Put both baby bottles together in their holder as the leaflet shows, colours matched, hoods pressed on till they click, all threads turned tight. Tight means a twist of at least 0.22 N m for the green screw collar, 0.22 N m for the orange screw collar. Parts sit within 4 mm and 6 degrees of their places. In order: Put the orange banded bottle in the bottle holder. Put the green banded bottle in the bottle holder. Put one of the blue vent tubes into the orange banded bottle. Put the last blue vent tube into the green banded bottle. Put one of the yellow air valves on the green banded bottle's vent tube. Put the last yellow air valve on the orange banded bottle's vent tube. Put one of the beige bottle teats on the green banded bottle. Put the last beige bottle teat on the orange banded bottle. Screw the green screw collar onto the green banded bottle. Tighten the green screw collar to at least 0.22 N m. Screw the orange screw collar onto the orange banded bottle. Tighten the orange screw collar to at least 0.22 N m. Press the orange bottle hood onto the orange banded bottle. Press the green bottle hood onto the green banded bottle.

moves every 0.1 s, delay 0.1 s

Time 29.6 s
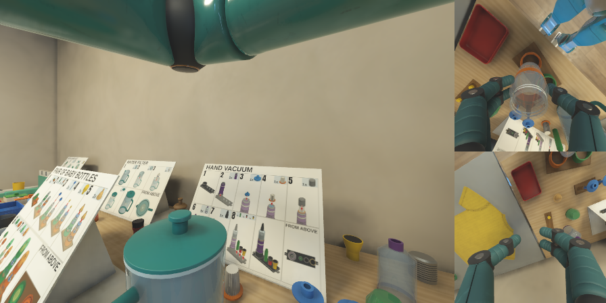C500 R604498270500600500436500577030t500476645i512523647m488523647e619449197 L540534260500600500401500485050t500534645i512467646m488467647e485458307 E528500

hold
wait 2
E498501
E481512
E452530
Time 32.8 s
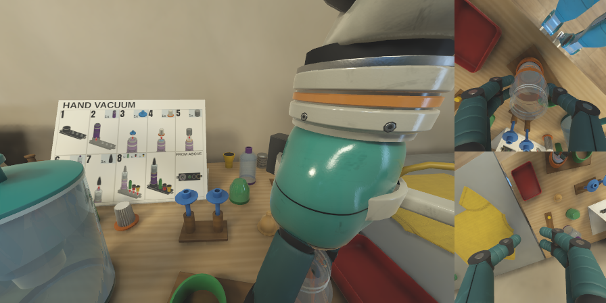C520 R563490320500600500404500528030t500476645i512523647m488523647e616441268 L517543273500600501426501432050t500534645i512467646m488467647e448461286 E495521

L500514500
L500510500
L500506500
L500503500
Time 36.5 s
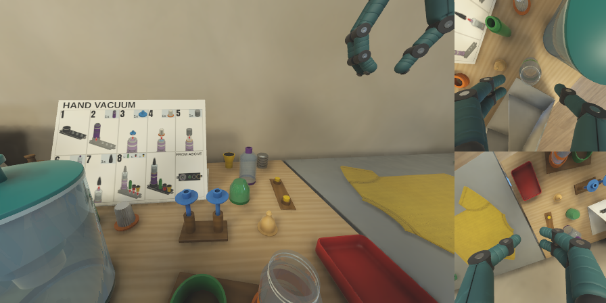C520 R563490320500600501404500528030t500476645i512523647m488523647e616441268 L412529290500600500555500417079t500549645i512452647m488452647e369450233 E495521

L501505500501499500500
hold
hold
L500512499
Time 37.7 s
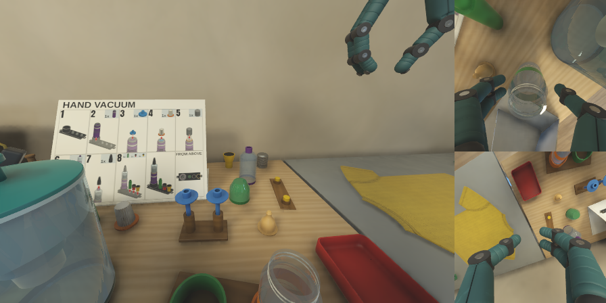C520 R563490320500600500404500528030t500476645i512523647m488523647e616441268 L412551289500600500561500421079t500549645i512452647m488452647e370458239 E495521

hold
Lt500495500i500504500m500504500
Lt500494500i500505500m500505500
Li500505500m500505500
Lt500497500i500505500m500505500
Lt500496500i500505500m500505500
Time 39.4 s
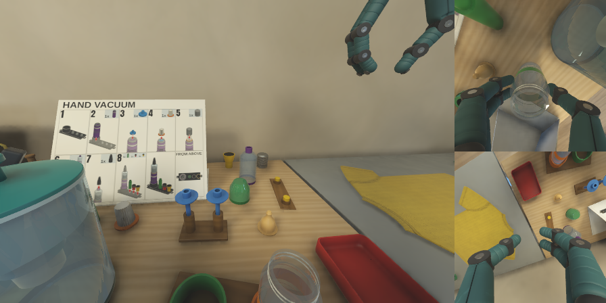C520 R563490320500600500404500528030t500476645i512523647m488523647e616441268 L412551289500600500561500421050t500534645i512467646m488466646e370458239 E495521

Lt500484497i500513498m500513498
hold
hold
L500489500
L500477500
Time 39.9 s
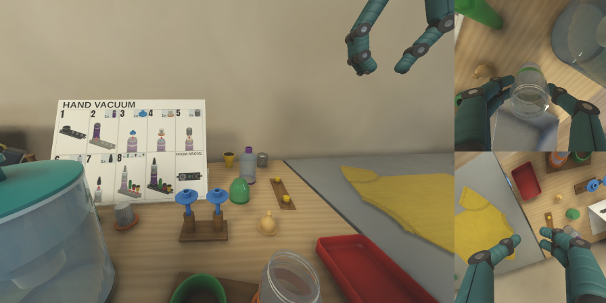C520 R563490320500600500404500528030t500476645i512523647m488523647e616441268 L412551289500600500561500421049t500533645i512467646m488467647e370458239 E495521

L500464500
L500454499e499480486
L500445499
L500441500
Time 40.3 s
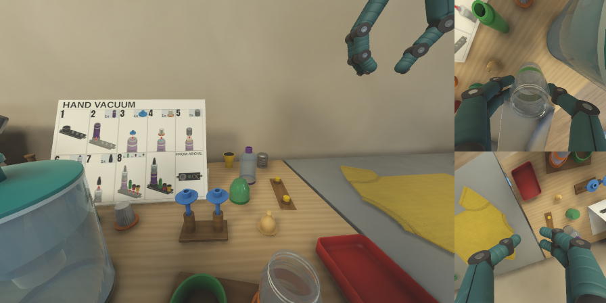C520 R563490320500600500404500528030t500476645i512523647m488523647e616441268 L412536289500600500561500420049t500533645i512467647m488467647e369452234 E495521

L501440500
L502440501
L507440502
L513442503499499500500e508483509
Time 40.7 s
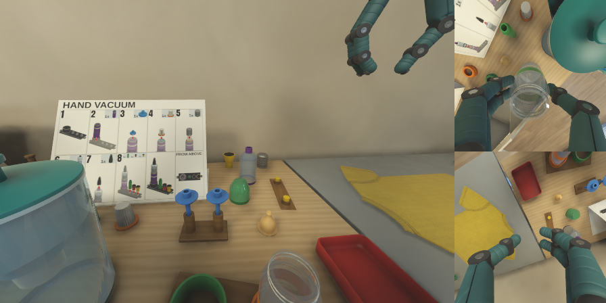C520 R563490320500600500404500528030t500476645i512523647m488523647e616441268 L413510289500600501560500420049t500533645i512467647m488467647e369445229 E495521

L525449507e513481520
L538458511e519481530
L548475513500500501500e524484537
L555487514
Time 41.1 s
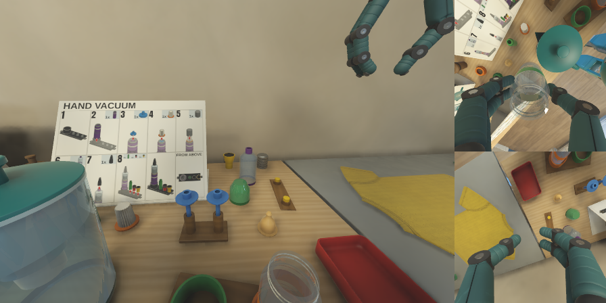C520 R563491320500600501404500528030t500476645i512523647m488523647e616441268 L421490291500600500561500421049t500533645i512467647m488467647e375438236 E495521

L558500510
L559509504
L558516496e530494531
L555520489501500499500
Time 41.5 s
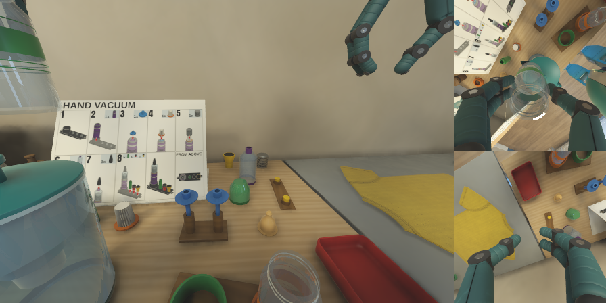C520 R563490320500600500404500528030t500476645i512523647m488523647e616441268 L449486296499600499561500421049t500533645i512467647m488467647e388433254 E495521

L551525482
L547530478
L543535476e529503523
L538539477
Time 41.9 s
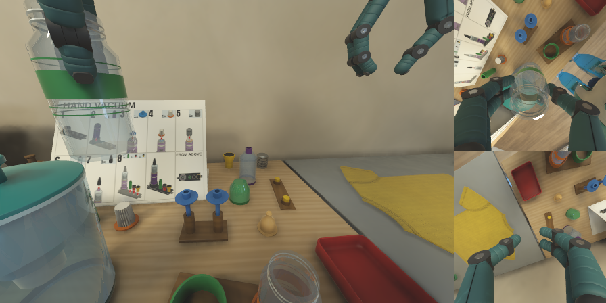C520 R563491320500600500404500528030t500476645i512523647m488523647e616441268 L472497288500600500561500421049t500533645i512467647m488467647e401433265 E495521

L532545480
L526550483501501499500
L518553488e524522519
L512551493
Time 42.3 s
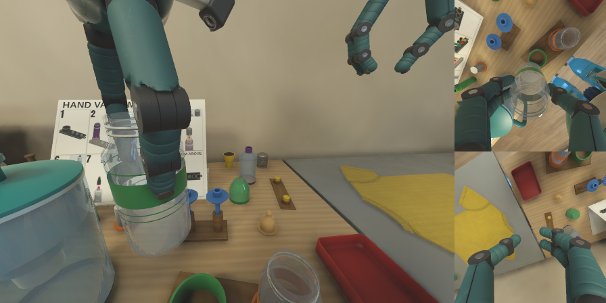C520 R563490320500600501404500528030t500476645i512523647m488523647e616441268 L486517279500600500561500421049t500533645i512467647m488467647e415439276 E495521

L506543496
L502533498
L500517500
hold
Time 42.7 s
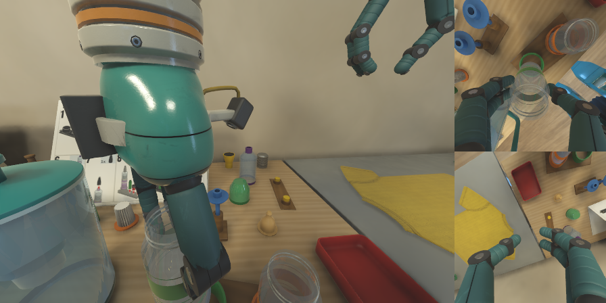C520 R563490320500600500404500528030t500476645i512523647m488523647e616441268 L490536276500600500561500420049t500533645i512467647m488467647e421449281 E495521

hold
hold
L506502501500500501500
L510506503
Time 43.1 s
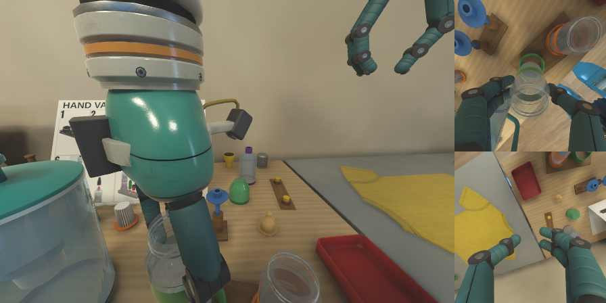C520 R563490320500600500404500528030t500476645i512523647m488523647e616441268 L490537277500600500561500421049t500533645i512467647m488467647e421450281 E495521

L507510502500500501500
L502513501
L500515500
L500515500
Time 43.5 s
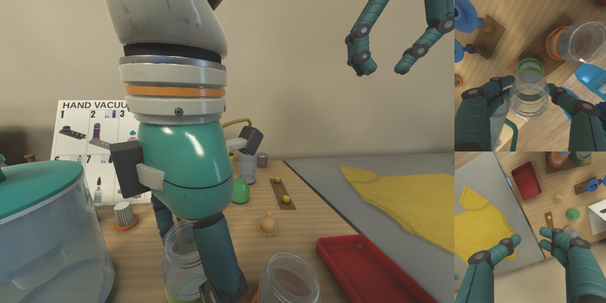C520 R563490320500600500404500528030t500476645i512523647m488523647e616441268 L493542277499600500561501420049t500533645i512467647m488467647e425453283 E495521

L500515500
L500515500e504506502
L500511500e503504502
L500505500
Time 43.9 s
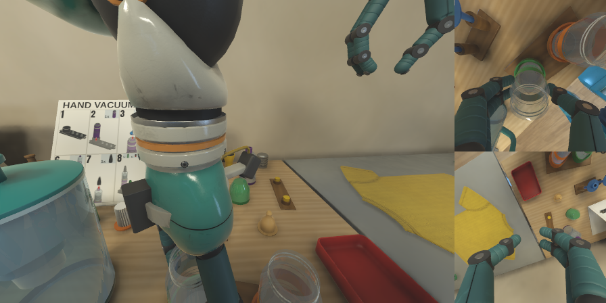C520 R563490320500600500404500528030t500476645i512523647m488523647e616441268 L493549277499600500561501421049t500533645i512467647m488467647e426457284 E495521

L500502500
L500502500
hold
hold
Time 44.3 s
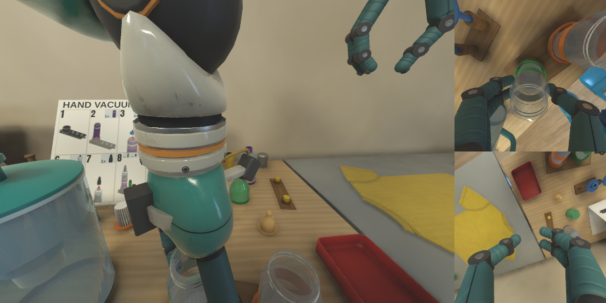C520 R563490320500600500404500528030t500476645i512523647m488523647e616441268 L493549277499600500561501421049t500533645i512467646m488467647e427457285 E495521

L500501500t500492498i500506499m500506499
L500500500t500501500i500501500m500501500
Lt500502500i500499500m500499500
L500498499t500502500i500497500m500497500
L500487499t500503500i500496500m500496500
L500474500t500508500i500492500m500492500
L500465500t500509500i500491500m500491500
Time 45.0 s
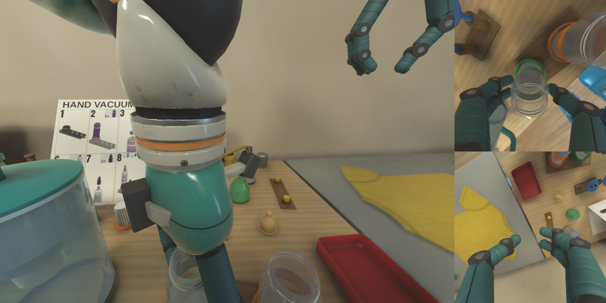C520 R563490320500600500404500528030t500476645i512523647m488523647e616441268 L493547277499600500561501421055t500536645i512464647m488464647e426456284 E495521

L500464499i500494500m500494500
L500477500t500503500
Li500499500
hold
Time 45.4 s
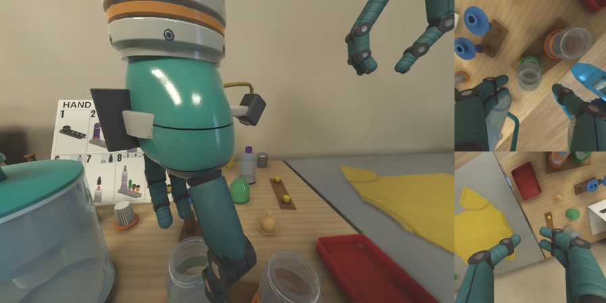C520 R563490320500600501404500528030t500476645i512523647m488523647e616441268 L493533277499600500561501420071t500545645i512457647m488457647e424448282 E495521

hold
L495497514501504501500t500496500i500504500m500504500
L490494530501508501500t500488500i500512500m500512500
L487493542501511501500t500488500i500512500m500512500e488500496
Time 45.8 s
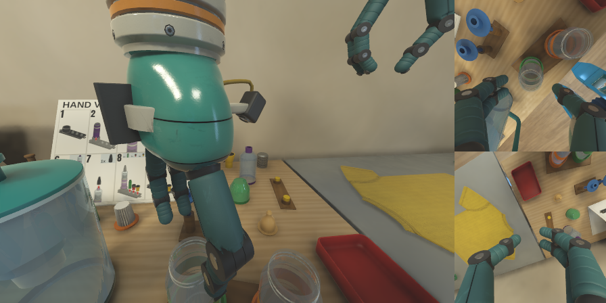C520 R563490320500600500404500528030t500476645i512523647m488523647e616441268 L492533280498600501558502419070t500544645i512457647m488457647e423447282 E495521

L485492549501514501500t500488500i500512500m500512500e489500496
L484494551501515501500t500488500i500512500m500512500e491503497
L485499547501514501500t500496499i500503499m500503499e494507500
L488505537502511501500t500498500i500503500m500503500e498509502
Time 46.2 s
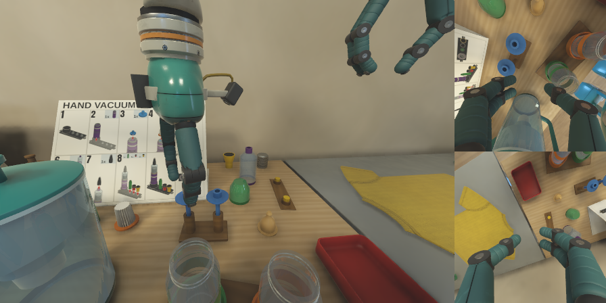C520 R563491320500600500404500528030t500476645i512523647m488523647e616441268 L486530300498600503542503409041t500530646i512471647m488471647e418449280 E495521

L492510525502508500500t500497499i500502499m500502499e499509503
L496507513501505500500t500491498i500507499m500507499
Lt500499500i500501500m500501500
Lt500495499i500504499m500504499
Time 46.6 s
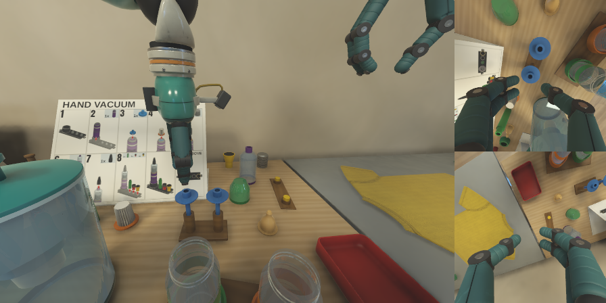C520 R563490320500600500404500528030t500476645i512523647m488523647e616441268 L482533312498600504530505405032t500524645i512475646m488475646e418452281 E495521

Lt500502502i500500501m500500501
L501502500t500497500i500503500m500503500
L501509499t500492498i500506499m500506499
L502517498t500502500i500499500m500499500
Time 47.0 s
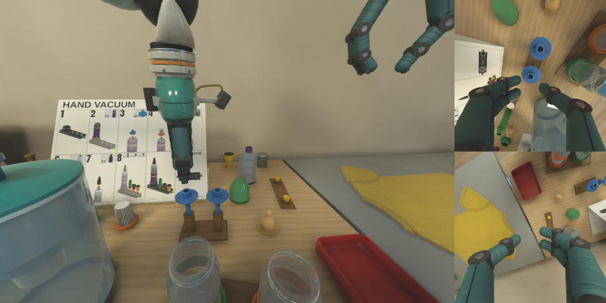C520 R563490320500600501404500528030t500476645i512523647m488523647e616441268 L482533312498600505530505405028t500523645i512478646m488478646e418452281 E495521

L502520497t500504501m500498501
L501520498
L500516500i500498501
L499511500
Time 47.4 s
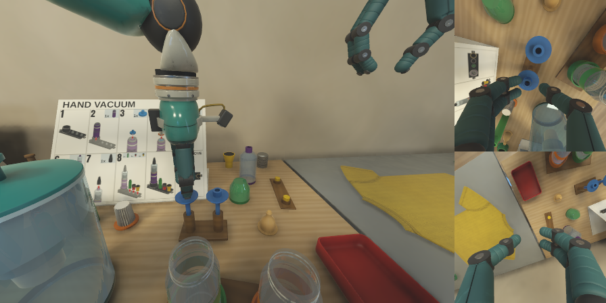C520 R563490320500600500404500528030t500476645i512523647m488523647e616441268 L483540311498600505530505405027t500523645i512478646m488478646e419456282 E495521

L500506500
hold
hold
L500500500
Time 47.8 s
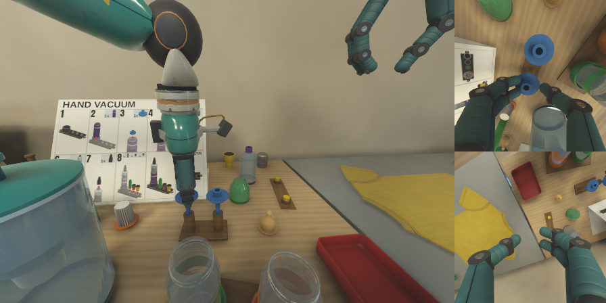C520 R563490320500600500404500528030t500476645i512523647m488523647e616441268 L483544311498600505530505405029t500524645i512477647m488477647e419458283 E495521

Lt500496500i500505500m500505500
Lt500495500
Lt500495500i500505500m500506500
Lt500495500i500506500m500506500
Lt500495500i500505500m500506500
Lt500495500i500506500m500506500
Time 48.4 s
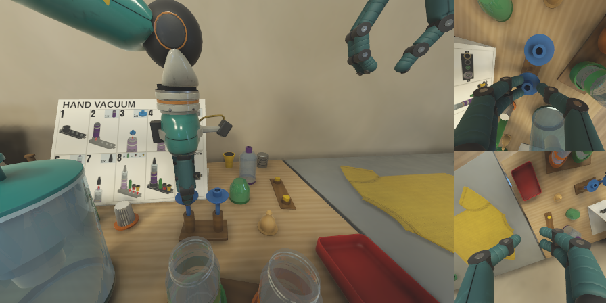C520 R563490320500600500404500528030t500476645i512523647m488523647e616441268 L483544311498600505530505405018t500518645i512482647m488483647e419458283 E495521

Lt500495500i500506500m500506500
Lt500498499i500502499m500502499
Lt500494497i500504498m500504498
Lt500491496i500506497m500505497
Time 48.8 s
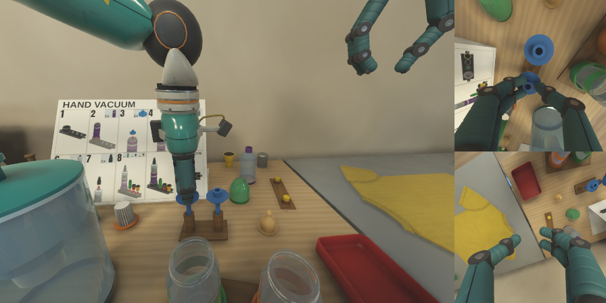C520 R563490320500600500404500528030t500476645i512523647m488523647e616441268 L483544311498600505530505405013t500517647i512486648m488487647e419458283 E495521

hold
Lm500506498
Lm500505498
hold
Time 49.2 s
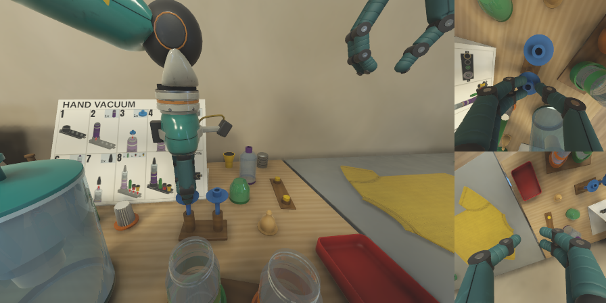C520 R563490320500600500404500528030t500476645i512523647m488523647e616441268 L483544311498600505530505405012t500516646i512487646m488488646e419458283 E495521

hold
Lt500495498i500503499m500502499
Lt500499500i500500501m500500501
Lt500502500i500498500m500498500
Lt500503500i500497500m500497500
hold
Lt500501500
Lm500498500
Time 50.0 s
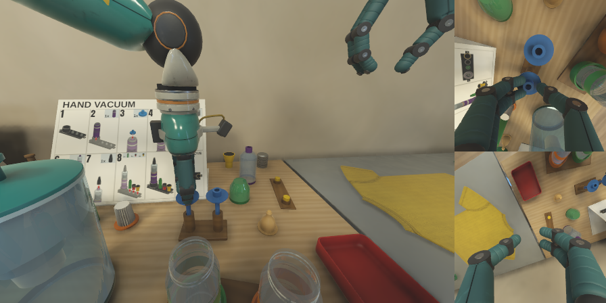C520 R563490320500600500404500528030t500476645i512523647m488523647e616441268 L483544311498600505530505405017t500519646i512484647m488486646e419458283 E495521

L500499500t500499500m500498500
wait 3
Lt500494500i500505500m500505500
hold
Lt500494500i500505500
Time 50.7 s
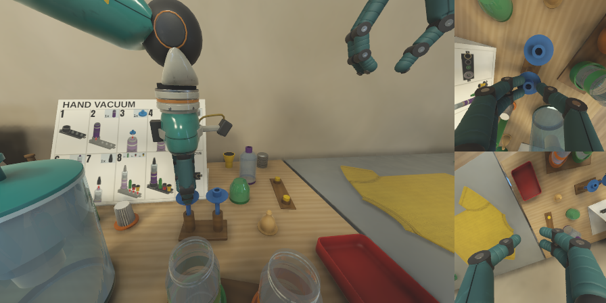C520 R563490320500600500404500528030t500476645i512523647m488523647e616441268 L483544311498600505530505405016t500517646i512484647m488484646e419458283 E495521

Lt500494500i500506500m500505500
Lt500497498i500502499m500501499
Lt500494497i500504498m500504498
Lt500492495i500506496m500506497
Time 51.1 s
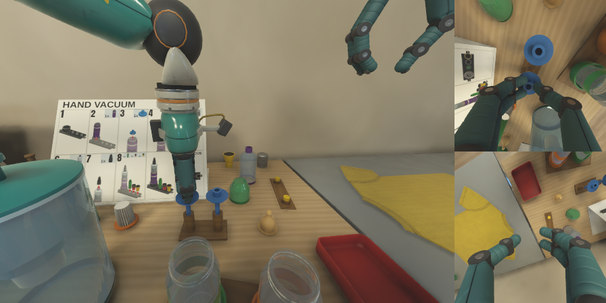C520 R563490320500600500404500528030t500476645i512523647m488523647e616441268 L483544311498600505530505405008t500513647i512487648m488488647e419458283 E495521

Lt500492497
Li500506498
hold
hold
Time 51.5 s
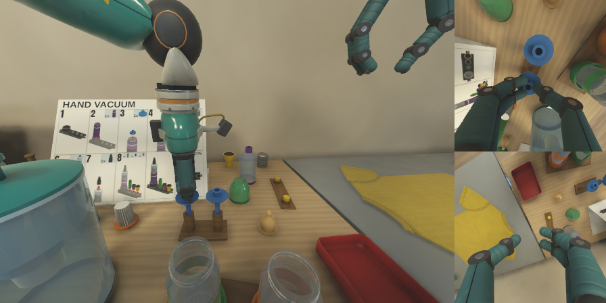C520 R563490320500600500404500528030t500476645i512523647m488523647e616441268 L483544311498600505530505405007t500512645i512488646m488488646e419458283 E495521

hold
L500497500
L500493500
L500487500
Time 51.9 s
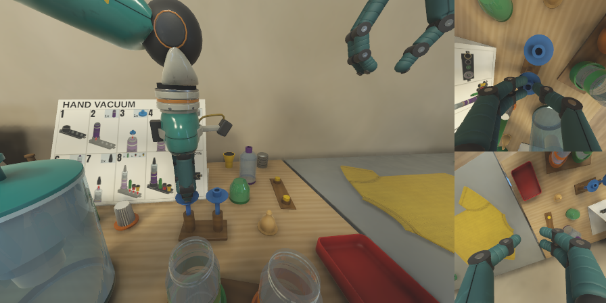C520 R563490320500600500404500528030t500476645i512523647m488523647e616441268 L483544311498600505530505405007t500512645i512488647m488488646e419458283 E495521

L500481500
L500474500
L500469499
L501467498
